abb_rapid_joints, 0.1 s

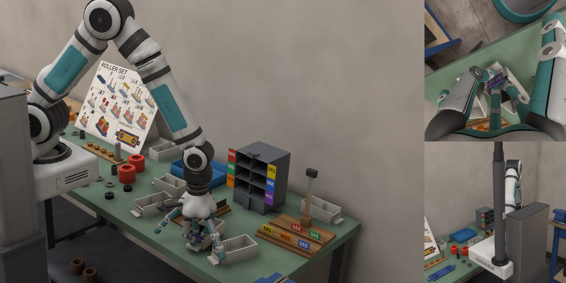R joints 62 29 121 0 30 -73, 268 -393 33, 0 0 -100, 98 19 0, 4, tips 0 -11 146, 105 -34 136, 5 8 148, -5 9 148, -105 -34 136. Torso joints 710. Base. Camera -656 -1261 852, 69 61 -38, 68 -73 4
MoveAbsJ [62.0,29.3,120.7,-0.3,29.7,-72.5], vmax, fine, tool0;
g_MoveTo 4.3;
Set_thumb [0.0,-10.5,145.7];
Set_index [104.7,-34.1,135.8];
Set_middle [5.3,8.4,147.7];
Set_ring [-5.2,8.6,147.6];
Set_little [-105.4,-34.2,135.8];
Set_torso [710.3];
Set_base [0.0,0.0,0.0];

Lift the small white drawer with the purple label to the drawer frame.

MoveAbsJ [60.0,27.2,119.4,1.8,32.7,-71.6], vmax, fine, tool0;
g_MoveTo 12.0;
Set_thumb [0.0,12.6,129.2];
Set_index [98.7,-32.1,139.8];
Set_middle [-7.7,-12.6,130.7];
Set_ring [7.6,-11.5,130.1];
Set_little [-99.3,-32.2,140.3];
